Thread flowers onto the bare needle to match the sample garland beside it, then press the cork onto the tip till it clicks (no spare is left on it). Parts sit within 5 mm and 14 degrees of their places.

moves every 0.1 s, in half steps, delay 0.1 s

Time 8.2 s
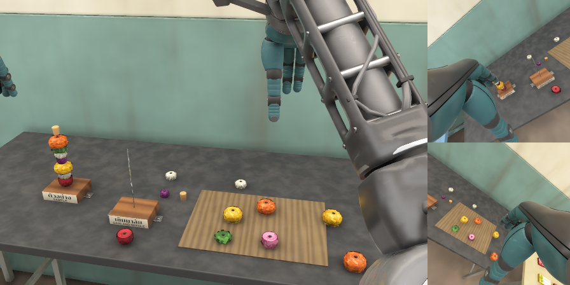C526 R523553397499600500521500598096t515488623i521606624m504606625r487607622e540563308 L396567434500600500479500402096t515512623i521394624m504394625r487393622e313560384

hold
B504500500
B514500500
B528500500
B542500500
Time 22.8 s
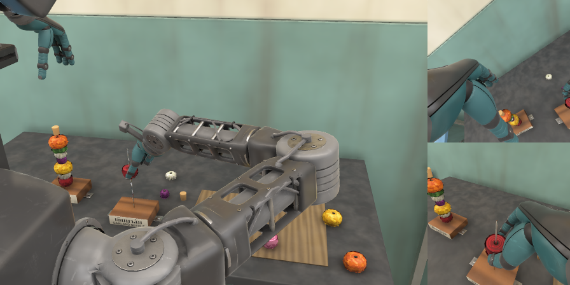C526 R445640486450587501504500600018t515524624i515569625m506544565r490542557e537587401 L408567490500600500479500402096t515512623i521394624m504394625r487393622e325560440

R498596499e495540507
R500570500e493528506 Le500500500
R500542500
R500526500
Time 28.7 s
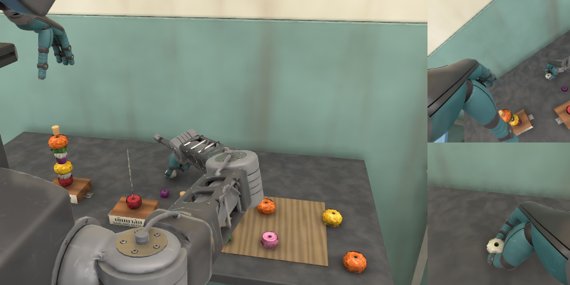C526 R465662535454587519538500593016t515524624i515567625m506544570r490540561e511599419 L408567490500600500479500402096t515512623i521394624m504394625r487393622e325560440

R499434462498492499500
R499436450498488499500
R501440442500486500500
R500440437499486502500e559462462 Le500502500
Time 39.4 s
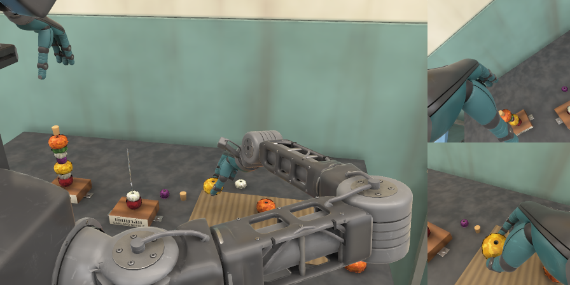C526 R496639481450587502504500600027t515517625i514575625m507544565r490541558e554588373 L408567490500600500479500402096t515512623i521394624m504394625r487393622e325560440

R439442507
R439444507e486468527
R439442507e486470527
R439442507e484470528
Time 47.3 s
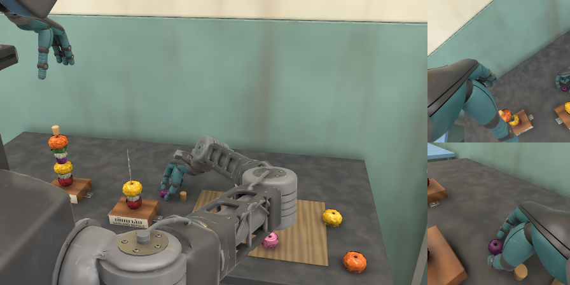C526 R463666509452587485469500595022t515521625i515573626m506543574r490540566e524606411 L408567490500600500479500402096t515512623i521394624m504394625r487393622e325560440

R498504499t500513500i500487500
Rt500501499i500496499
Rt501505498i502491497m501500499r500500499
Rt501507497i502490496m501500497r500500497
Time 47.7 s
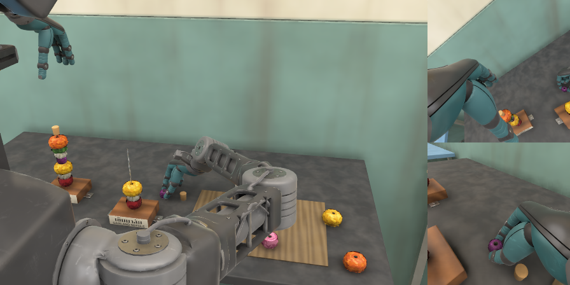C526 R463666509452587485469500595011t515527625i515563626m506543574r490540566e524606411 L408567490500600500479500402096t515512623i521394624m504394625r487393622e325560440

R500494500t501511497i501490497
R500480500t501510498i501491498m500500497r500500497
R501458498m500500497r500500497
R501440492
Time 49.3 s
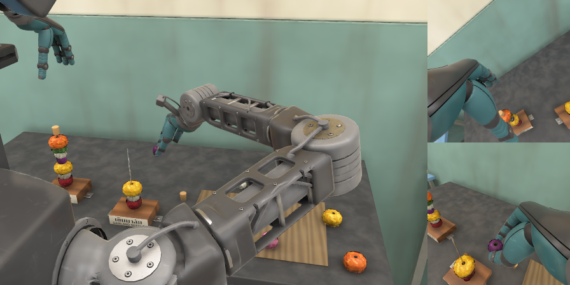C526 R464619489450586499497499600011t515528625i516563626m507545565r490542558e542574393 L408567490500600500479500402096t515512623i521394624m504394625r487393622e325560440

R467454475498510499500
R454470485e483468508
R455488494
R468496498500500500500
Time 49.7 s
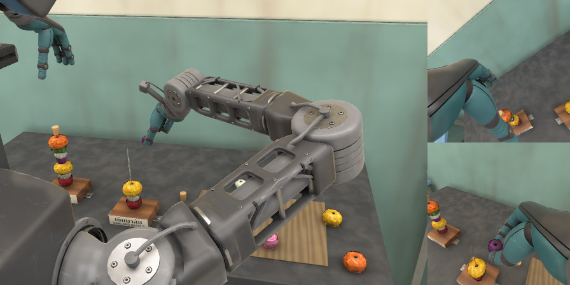C526 R456610485450587502503500600011t515528625i516563626m507545565r490542558e540567392 L408567490500600500479500402096t515512623i521394624m504394625r487393622e325560440

R485502500
hold
hold
R500500500
hold
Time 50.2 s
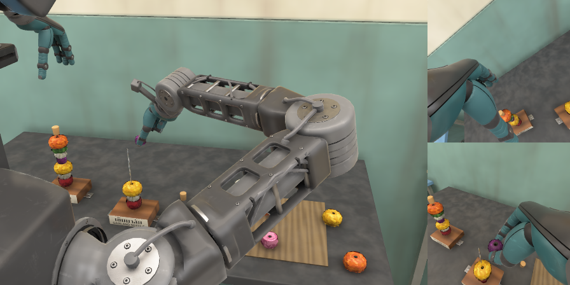C526 R454610485450587501503500600011t515528625i516563626m507545565r490542558e539566393 L408567490500600500479500402096t515512623i521394624m504394625r487393622e325560440

R494500500
R485500500
R471500501
R462502501
R464506502
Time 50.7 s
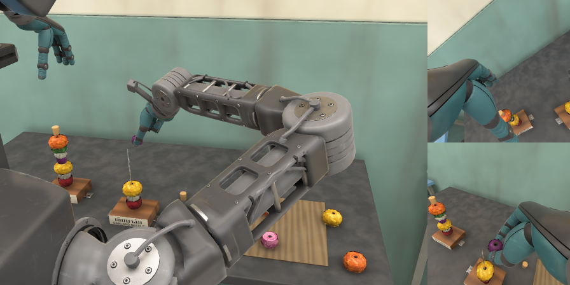C526 R450610485450587501503500600011t515528625i516563626m507545565r490542558e537565395 L408567490500600500479500402096t515512623i521394624m504394625r487393622e325560440

R471512501
R484514502
R491516501
R498516499
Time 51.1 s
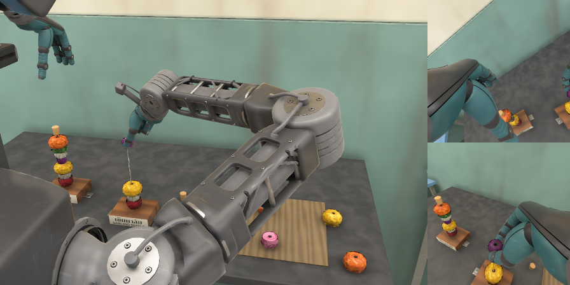C526 R445612486450587501503500600011t515528625i516563626m507545565r490542558e535566398 L408567490500600500479500402096t515512623i521394624m504394625r487393622e325560440

R501520498
R502526501e499504502
R502536501e498506504
R500550500e500514506
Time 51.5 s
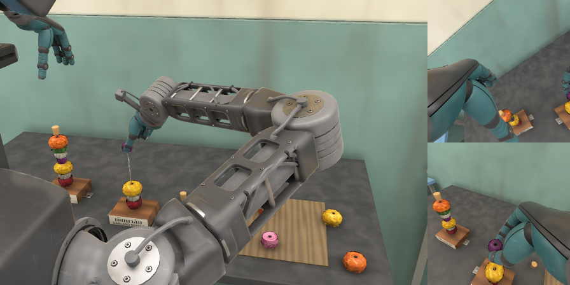C526 R445617486450587501503500600011t515528625i516563626m507545565r490542558e535567398 L408567490500600500479500402096t515512623i521394624m504394625r487393622e325560440

R500570500e500524511
R498578499
R500576500
R500560500
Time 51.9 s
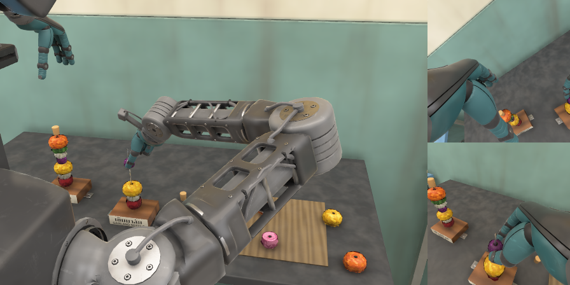C526 R445630486450587501503500600011t515528625i516563626m507545565r490542558e535572401 L408567490500600500479500402096t515512623i521394624m504394625r487393622e325560440

R500542500
R500526500
R500520500
R500512500
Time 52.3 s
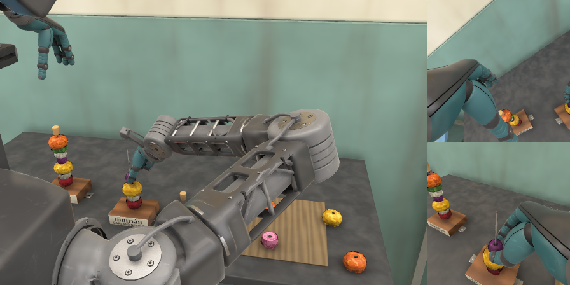C526 R445639486450587502504500600011t515528625i516563626m507545565r490542558e535576402 L408567490500600500479500402096t515512623i521394624m504394625r487393622e325560440

R500506500
hold
hold
hold
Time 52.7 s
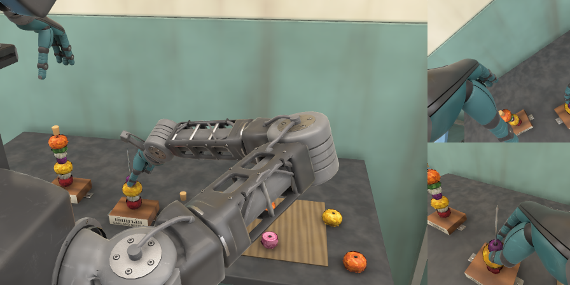C526 R445640486450587502504500600011t515528625i516563626m507545565r490542558e535576402 L408567490500600500479500402096t515512623i521394624m504394625r487393622e325560440

Rt500505499i500495499
R503500499t500499500i500499500
R504500500t500498500i500502500
R507498499t500496500i500504500
R511494500t500491499i500512499m500500502r500499502e506488492
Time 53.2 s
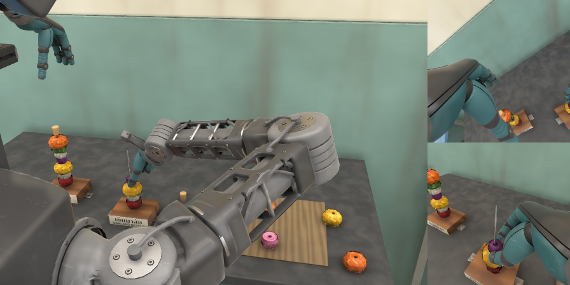C526 R446640486450587502504500600014t515526625i515564626m507545565r490542558e535576401 L408567490500600500479500402096t515512623i521394624m504394625r487393622e325560440

R518488499t500490500i500513499m500499505r500499505
R534480501t500494500i500508499m500499506r500499506
R551478502m499500506r500499505
R566480508500502500500t500501500m499500505r500499504
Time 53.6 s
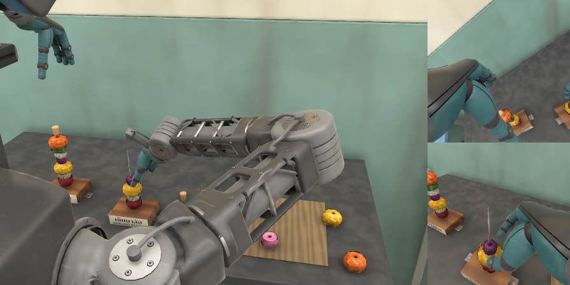C526 R449638486450587502504500600028t515517625i515576625m507544569r490541562e537575399 L408567490500600500479500402096t515512623i521394624m504394625r487393622e325560440

R574490516
R577502524500504500500
R576512530500506500500e517510481
R576518532500506500500e512512488
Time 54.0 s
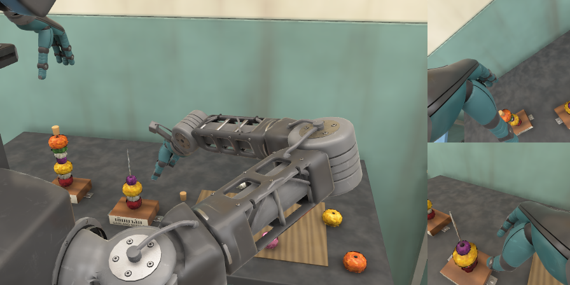C526 R465636489450587503506500600027t515518625i515576625m506544574r490540566e543576392 L408567490500600500479500402096t515512623i521394624m504394625r487393622e325560440

R577520535500506500500e511518489
R577520535500506500500e510522491
R577518535e506520496
R577518535500506500500
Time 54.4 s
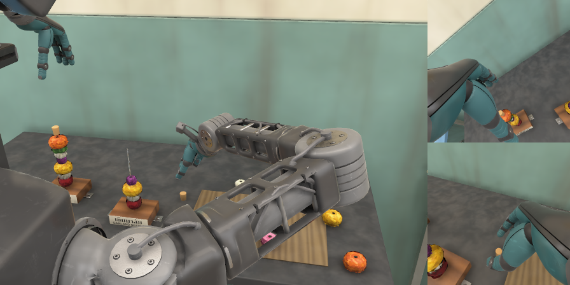C526 R480640496450586505510500600027t515518625i515576625m506544574r490540566e545580391 L408567490500600500479500402096t515512623i521394624m504394625r487393622e325560440

R577518535500506500500
R575518534501506498500
R577520535501506498500
R575518534500506500500
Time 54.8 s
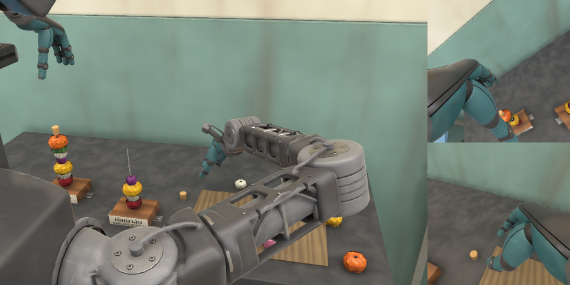C526 R496643503450587506513500599027t515518625i515576625m506544574r490540566e545585391 L408567490500600500479500402096t515512623i521394624m504394625r487393622e325560440

R577520535500506500500
R575520534500506500500
R577520535e487522514
R577518533500506500500
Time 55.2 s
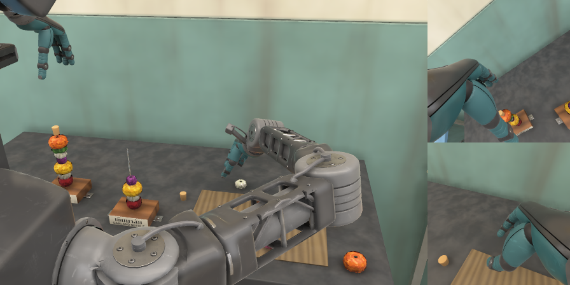C526 R511647509450587508517501599027t515518625i515576625m506544574r490540566e543591394 L408567490500600500479500402096t515512623i521394624m504394625r487393622e325560440

R575518534501506498500
R561524530501506498500
R543528527
R519526517
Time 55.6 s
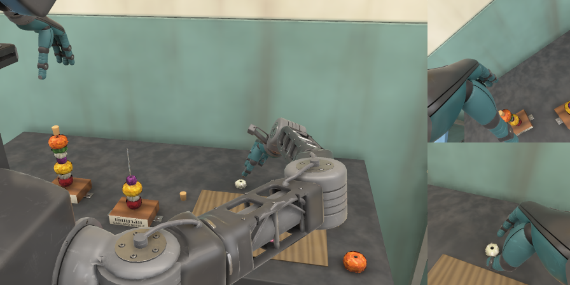C526 R525652516451587510520500598027t515518625i515576625m506544574r490540566e539596399 L408567490500600500479500402096t515512623i521394624m504394625r487393622e325560440

R502522510500502500500
hold
hold
R500500500
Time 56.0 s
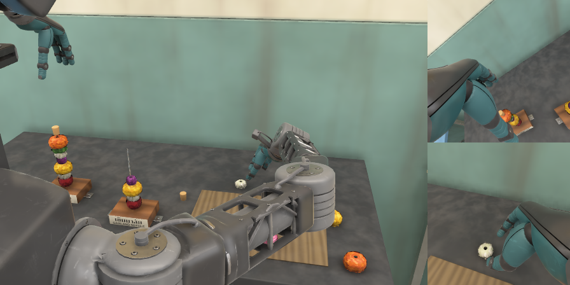C526 R526655517451587510521500598027t515518625i515576625m506544574r490540566e537598401 L408567490500600500479500402096t515512623i521394624m504394625r487393622e325560440

hold
hold
R497506503
R492514508
R485526515
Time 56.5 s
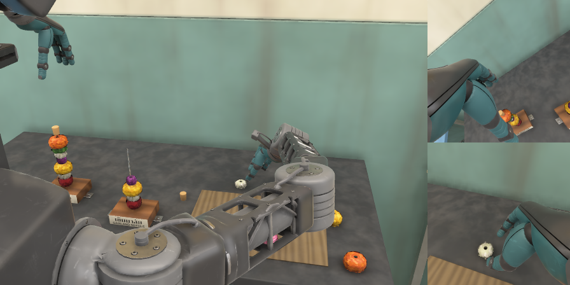C526 R526656518451587510521500598027t515518625i515576625m506544574r490540566e537598401 L408567490500600500479500402096t515512623i521394624m504394625r487393622e325560440

R479534519
R475540518
R476540511
R483532504
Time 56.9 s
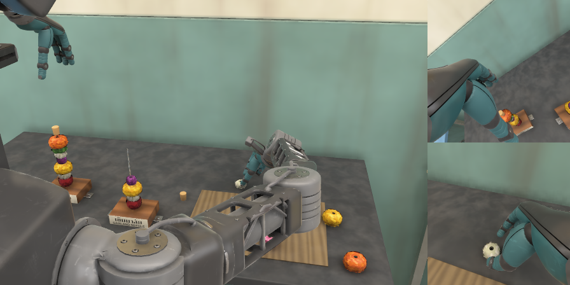C526 R521664521451587510521501598027t515518625i515576625m506544574r490540566e532603405 L408567490500600500479500402096t515512623i521394624m504394625r487393622e325560440

R493522501
R497510501
R499506502
hold
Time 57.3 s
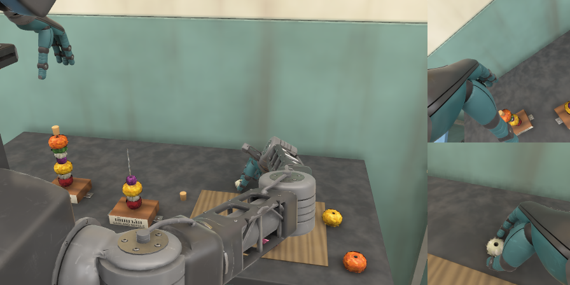C526 R520667522451587510521500598027t515518625i515576625m506544574r490540566e531605406 L408567490500600500479500402096t515512623i521394624m504394625r487393622e325560440

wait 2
R500502500t500512500i500489500
R500504500
Rt500513500i500488500
Rt499502499i500498500
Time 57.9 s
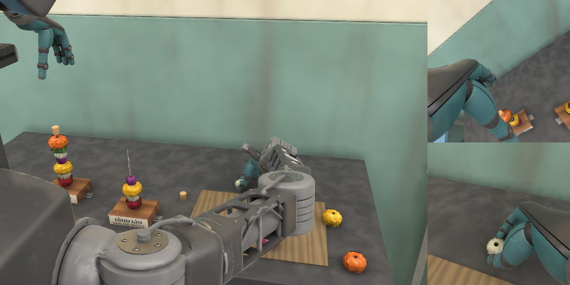C526 R520667522451587510521500598016t516525625i515569626m506544574r490540566e530605406 L408567490500600500479500402096t515512623i521394624m504394625r487393622e325560440

Rt499506498i500495499m500500499r500501499
Rt500507497i501494498m500500497r500500497
R500494500t500510498i501491498
R499484497m500500497r500500497
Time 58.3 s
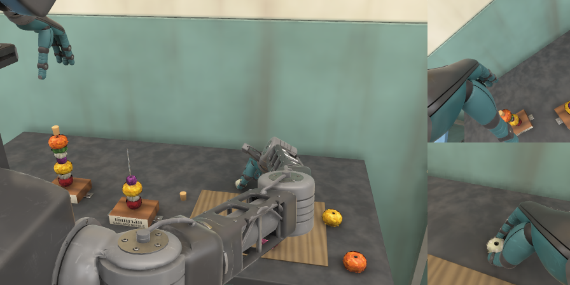C526 R520667522451587510521501598015t516526624i515568626m506544571r490540564e531605406 L408567490500600500479500402096t515512623i521394624m504394625r487393622e325560440

R495462496t500508499i501493499m500500497r500500497e517470492
R490448493t499506499i500494499m500500497r500500497e522460483
R479438487502498501500t500506499m500500497r500501498e529456478
R468442478500496500500m500500499e530458476
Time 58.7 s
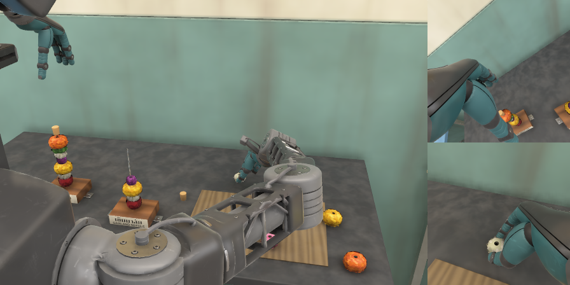C526 R518659521451587510521500598015t515526625i515568626m506544568r490540560e533600404 L408567490500600500479500402096t515512623i521394624m504394625r487393622e325560440

R457446469500494500500e531456474
R448448465e530456471
R444450463500494500500e525456472 Le502500501
R442450462
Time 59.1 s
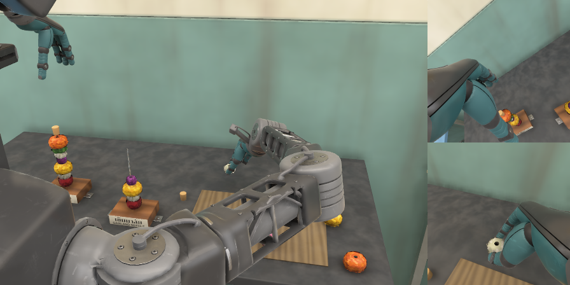C526 R508647514451587509517499598015t515526625i515568626m506544568r490541560e540589397 L408567490500600500479500402096t515512623i521394624m504394625r487393622e325560440

R442452462499494502500
R443450461499494502500
R445450461497494501500
R444450463500494500500
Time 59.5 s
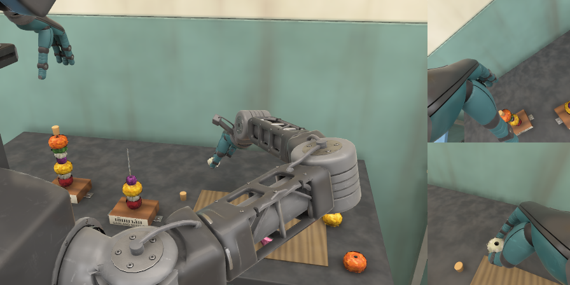C526 R496637506450587507514500599015t515526625i515568626m506544568r490541560e543582393 L408567490500600500479500402096t515512623i521394624m504394625r487393622e325560440

R442452462500494500500e504462484
R442452462500494500500
R445450461498494499500
R445452461498494499500
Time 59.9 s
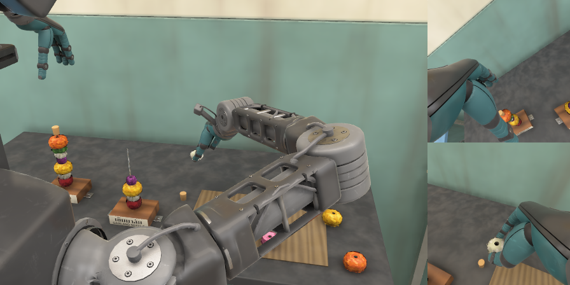C526 R485628498451587505510500599015t515526625i515568626m506544568r490541560e544575390 L408567490500600500479500402096t515512623i521394624m504394625r487393622e325560440

R442450462499494502500
R442450462499494502500
R442450462500494500500
R441454464500494500500
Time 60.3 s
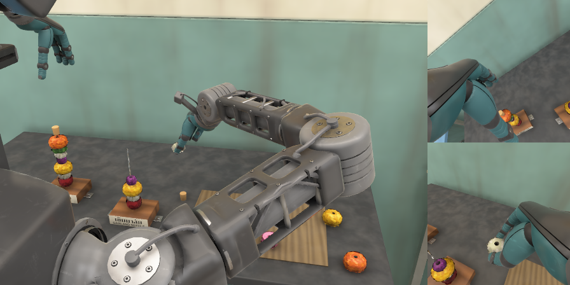C526 R474618491450587503507500600015t515526625i515568626m506544568r490541560e544570388 L408567490500600500479500402096t515512623i521394624m504394625r487393622e325560440

R440458468e488468502
R437468474500496500500
R436478482500496500500
R439490490
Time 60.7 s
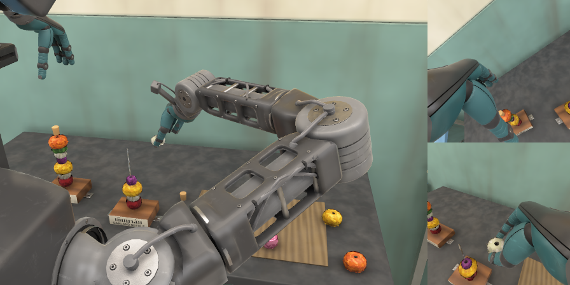C526 R461611485450587502504500600015t515526625i515568626m506544568r490541560e542565389 L408567490500600500479500402096t515512623i521394624m504394625r487393622e325560440

R451496497
R470498500
R487500501
R496500500
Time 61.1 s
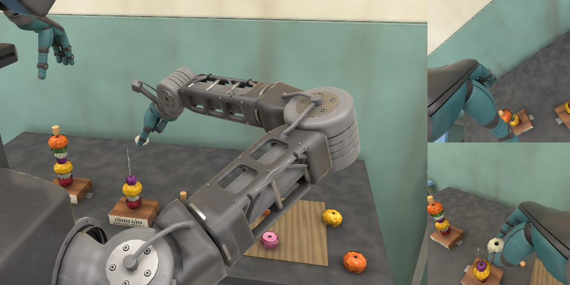C526 R454610485450587502503500600015t515526625i515568626m506544568r490541560e539563392 L408567490500600500479500402096t515512623i521394624m504394625r487393622e325560440

hold
hold
R489500500
R478500500e488488508
R465502500e478484517
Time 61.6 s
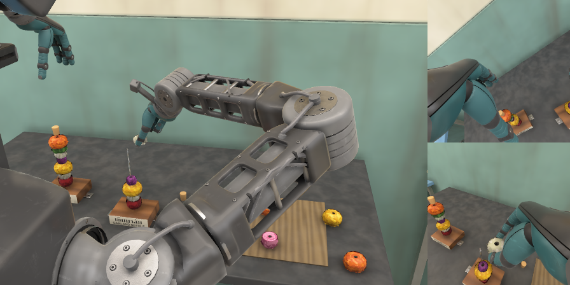C526 R452610485450587502503500600015t515526625i515568626m506544568r490541560e538562393 L408567490500600500479500402096t515512623i521394624m504394625r487393622e325560440

R460504503
R464512502
R474516500
R487518499
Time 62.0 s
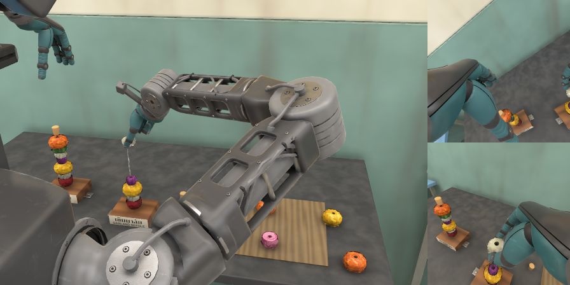C526 R446612485450587502503500600015t515526625i515568626m506544568r490541560e534561396 L408567490500600500479500402096t515512623i521394624m504394625r487393622e325560440

R496516500
R500518500
R500522500
R500532500
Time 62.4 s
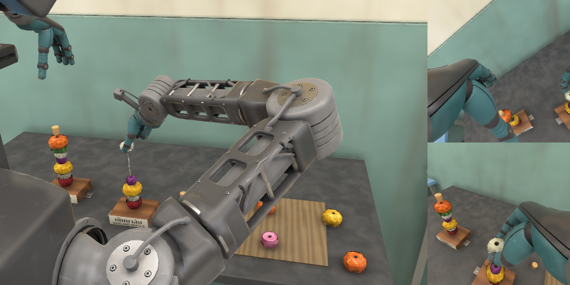C526 R445616485450587502503500600015t515526625i515568626m506544568r490541560e534562397 L408567490500600500479500402096t515512623i521394624m504394625r487393622e325560440

R500544500
R501562498e498516510
R501572498e496520514
R500564500
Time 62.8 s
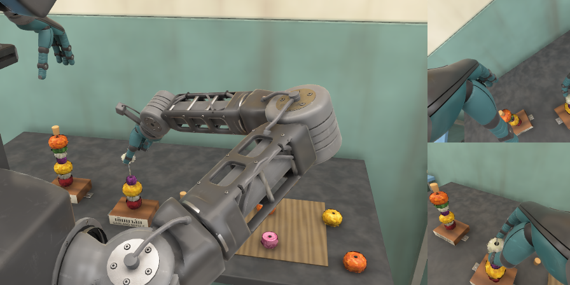C526 R445627485450587502503500600015t515526625i515568626m506544568r490541560e533565399 L408567490500600500479500402096t515512623i521394624m504394625r487393622e325560440

R500544500
R500528500
R500518500
R500512500
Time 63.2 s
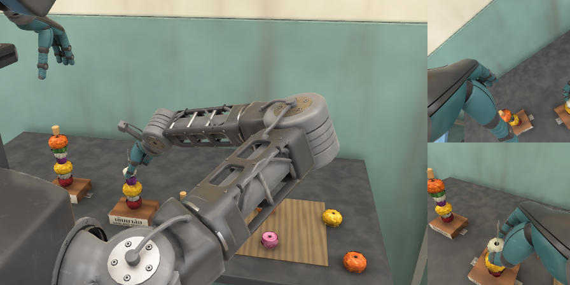C526 R445634485450587502503500600015t515526625i515568626m506544568r490541560e533569401 L408567490500600500479500402096t515512623i521394624m504394625r487393622e325560440

R502506501
R502504501
hold
hold
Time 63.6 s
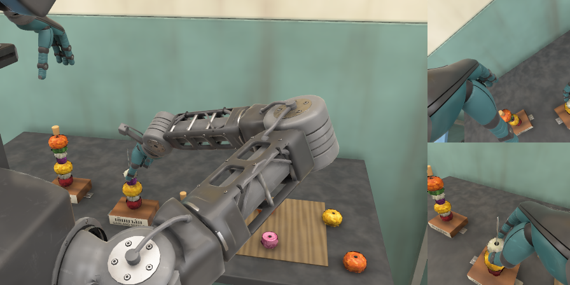C526 R445635485450587502504500600015t515526625i515568626m506544568r490541560e533569401 L408567490500600500479500402096t515512623i521394624m504394625r487393622e325560440

hold
Rt500503499i500497499
R503500499t501500500i500499500
Rt500498500i500502500
R504498500t500496500i500504500
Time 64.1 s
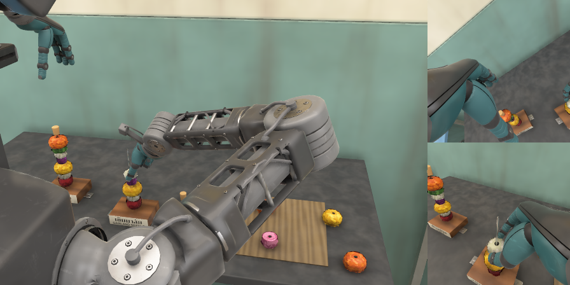C526 R445635485450587502504500600017t516525625i515569626m506544568r490541560e534569401 L408567490500600500479500402096t515512623i521394624m504394625r487393622e325560440

R511494500t499490500i500510500m500500502r500500502
R522488500t499490500i500510500m500499503r500499504
R540480497t500493500i500506500m500500505r500499504
R555476493m500500504r500499504e529490462
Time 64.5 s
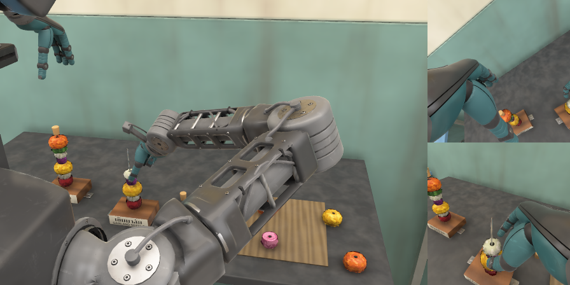C526 R449633485450587502503500600031t515515625i515579626m506543571r490540563e536569398 L408567490500600500479500402096t515512623i521394624m504394625r487393622e325560440

R571484487m500500503e537496453
R577498478m500500502e542506446
R578516470e546518443
R578526465
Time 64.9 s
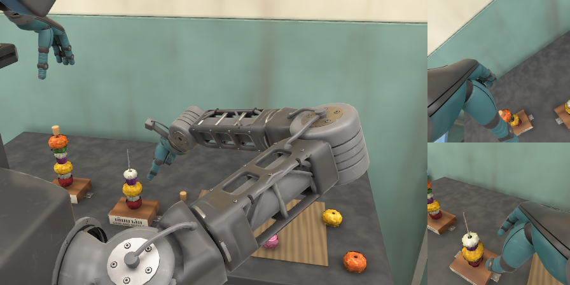C526 R464632481450587502504499600032t515514625i515579626m506543574r490540566e544570388 L408567490500600500479500402096t515512623i521394624m504394625r487393622e325560440

R576530465
R578532465
R576532465
R578532464
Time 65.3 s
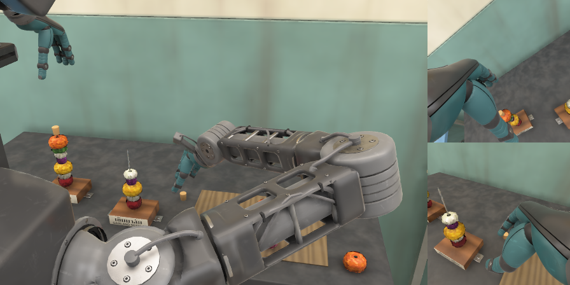C526 R479638474450587502504500600032t515514625i515579626m506543574r490540566e552576375 L408567490500600500479500402096t515512623i521394624m504394625r487393622e325560440

R576530465e524522438
R576530465
R576528465
R578530464
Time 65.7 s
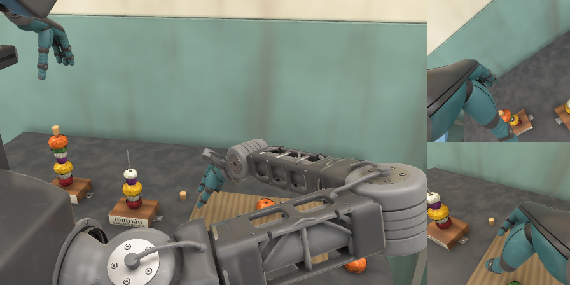C526 R494644467450587502503499600032t515514625i515579626m506543574r490540566e557582362 L408567490500600500479500402096t515512623i521394624m504394625r487393622e325561440

R578532465
R575532467
R563534468
R548534475
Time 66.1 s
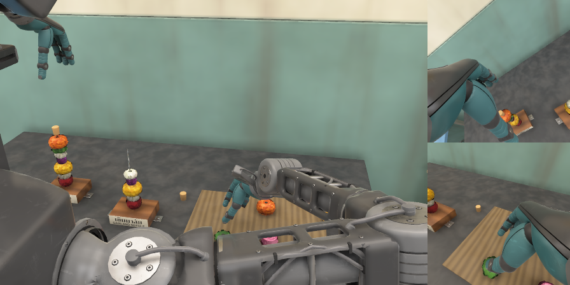C526 R509650460450587502503499600032t515514625i515579626m506543574r490540566e559588351 L408567490500600500479500402096t515512623i521394624m504394625r487393622e325561440

R524532484
R502526494
R494514500
hold
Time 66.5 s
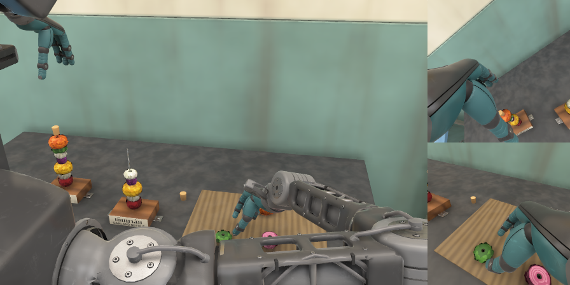C526 R511656458450587502503500600032t515514625i515579626m506543574r490540566e559589349 L408567490500600500479500402096t515512623i521394624m504394625r487393622e325561440

hold
hold
R491508501
R483520504
R472534505
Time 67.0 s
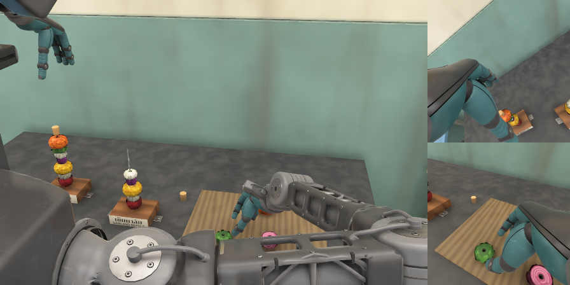C526 R511656458450587502503500600032t515514625i515579626m506543574r490540566e559589351 L408567490500600500479500402096t515512623i521394624m504394625r487393622e325560440

R467542506
R472540504
R483534499
hold
